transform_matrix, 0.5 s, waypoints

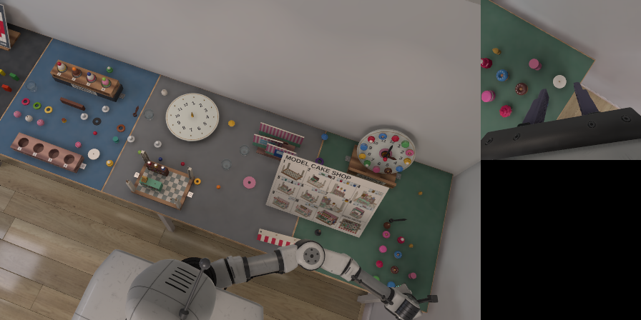R 481 -726 62, 33 -33 -88, -71 -71 0, 47. Base. Camera 186 -117 1643, 34 9 -94, 35 -94 3
matrix: 0.624 -0.706 0.334 0.481 -0.623 -0.708 -0.333 -0.726 0.471 -0.001 -0.882 0.062; gripper: 0.047
base: 0.000 0.000 0.000

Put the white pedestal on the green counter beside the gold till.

matrix: 0.625 -0.706 0.334 0.497 -0.622 -0.708 -0.333 -0.736 0.472 0.000 -0.882 0.022
